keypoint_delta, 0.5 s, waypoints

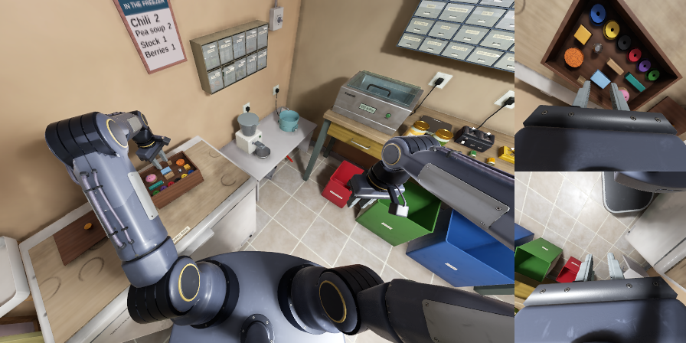R 301 474 234, 0 100 0, -100 0 4, 27. L -432 598 497, 0 100 0, -21 0 -98, 37. Base. Head 2 53. Camera 737, 0 80 60, 100 0 0

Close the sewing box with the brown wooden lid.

R500500500 L356517359489501503511501497 B500500500
